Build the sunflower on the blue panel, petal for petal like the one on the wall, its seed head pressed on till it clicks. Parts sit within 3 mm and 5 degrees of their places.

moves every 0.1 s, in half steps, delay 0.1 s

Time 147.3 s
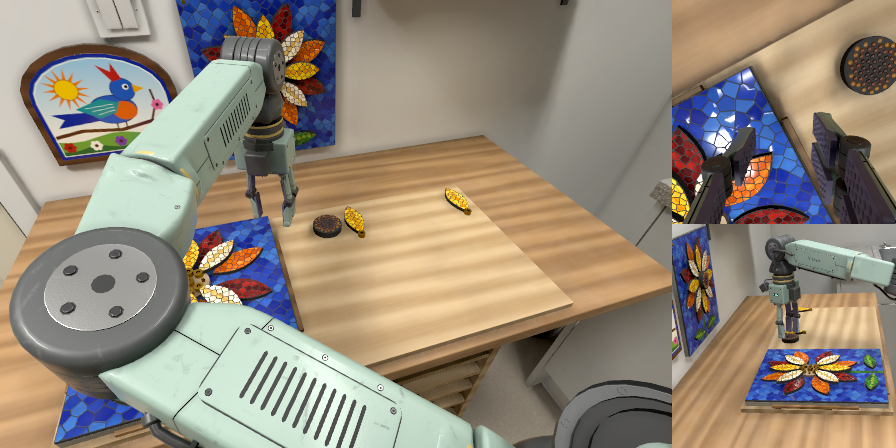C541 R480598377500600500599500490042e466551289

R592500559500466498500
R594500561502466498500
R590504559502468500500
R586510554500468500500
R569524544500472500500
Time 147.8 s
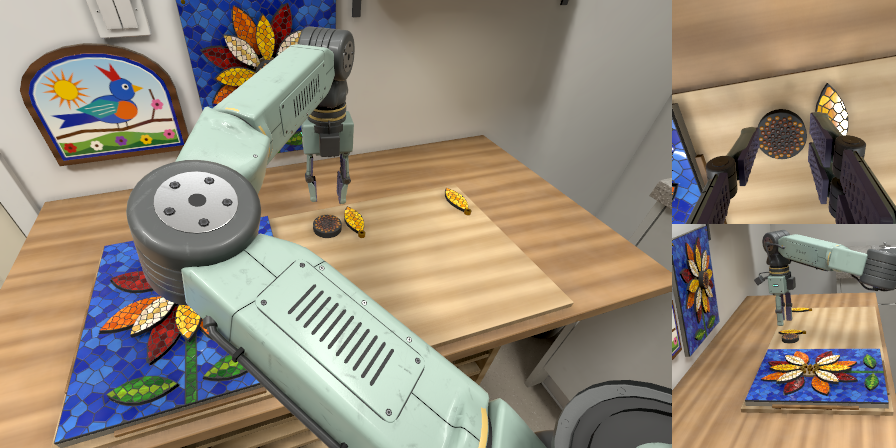C541 R503599392500600499598500519041e476549306

R552536534502478500500
R526538519502486500500
R511528507
R502516500
hold
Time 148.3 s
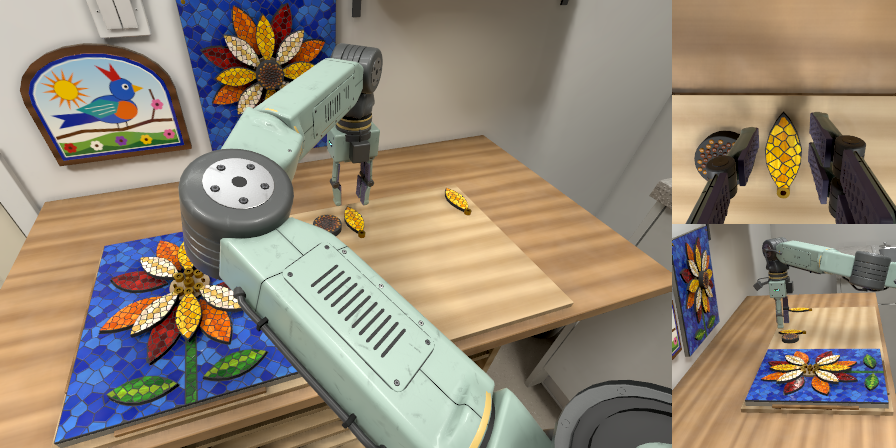C541 R510606397500600500595500530041e480551312

hold
hold
R500506500
R500514500
R498520502
R498522502
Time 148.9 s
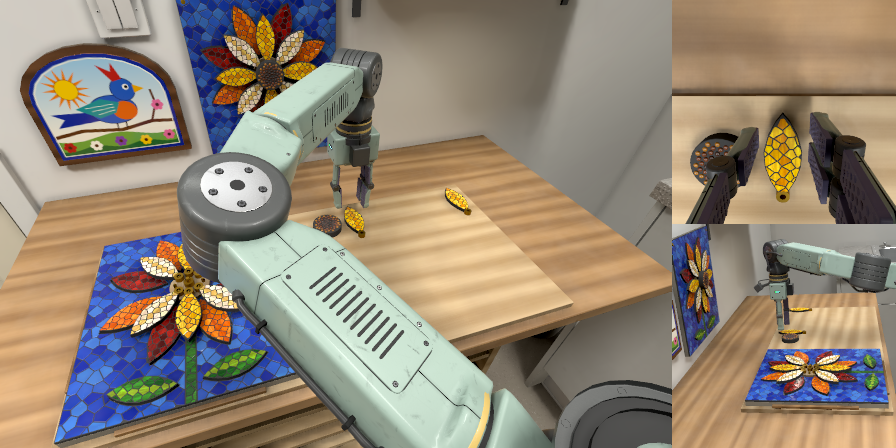C541 R510608397500600500596500530041e479553312

R498520500
R500516498
R501510492
R504506486
R506502483
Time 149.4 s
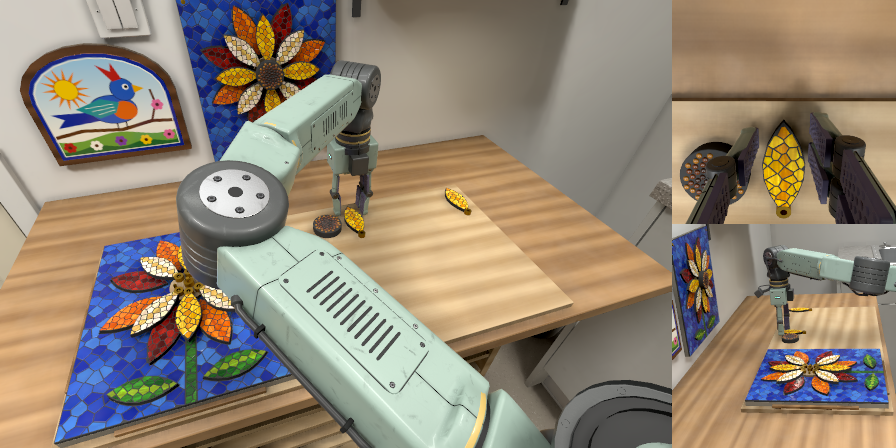C541 R510612396500600500595500530041e478554311

R506500485
R503500490
hold
hold
R500500500500500500488
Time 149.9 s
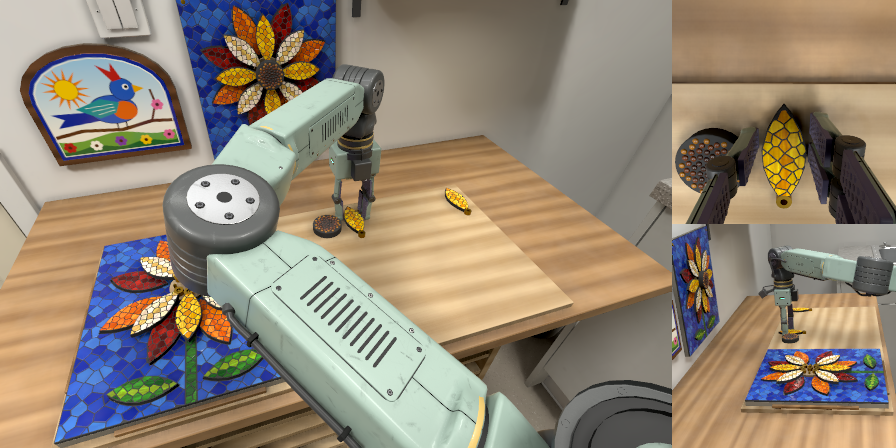C541 R511612393500600500596500530041e477554309

hold
hold
hold
hold
hold
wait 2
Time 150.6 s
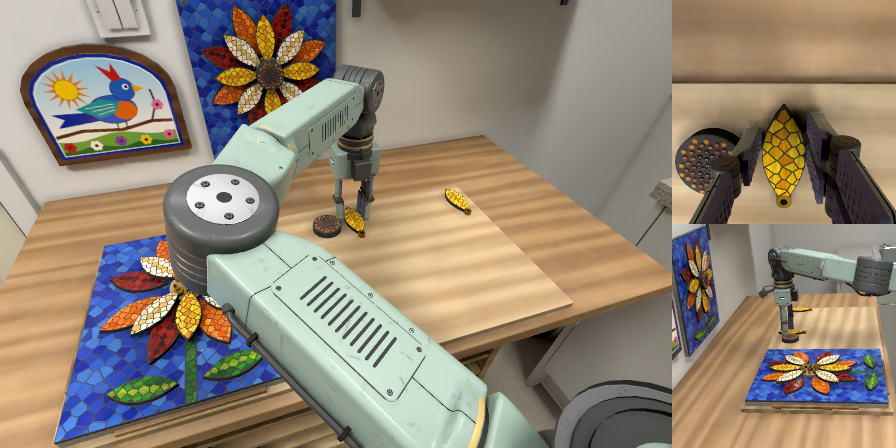C541 R511612393500600500595500530036e477554309

R500498500
R500486500500500500504
R500470500
R498456498500512500500
R495450493500524500500
R484454484498532500500
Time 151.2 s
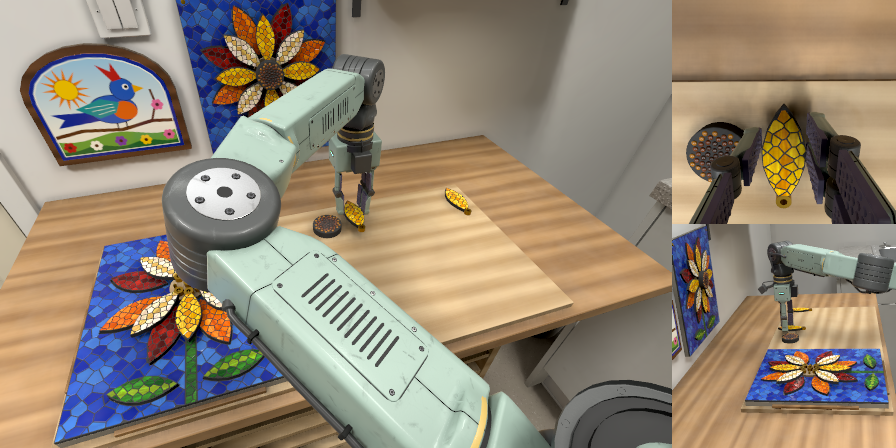C541 R511607393500600501596500527036e477551309

R473460475498536500500
R463470468500538500500
R460480463500538500500
R456490461500538500500
R456496461498536500500
